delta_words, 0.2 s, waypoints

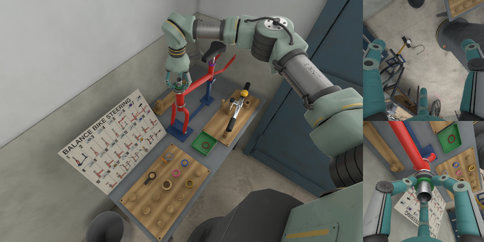R -29 553 566, -1 100 0, -16 0 -99, 32, tips 0 -23 146, 21 12 146, -20 13 146. L -305 303 -157, 0 100 0, 57 0 82, 142, tips 0 82 147, 71 -41 147, -71 -41 147. Base. Camera 897, -3 82 57, 100 3 0

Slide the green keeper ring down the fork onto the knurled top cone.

R down 1 tipaway 0 close 13t500499500i501500500m499500500 L right 0 B500500500
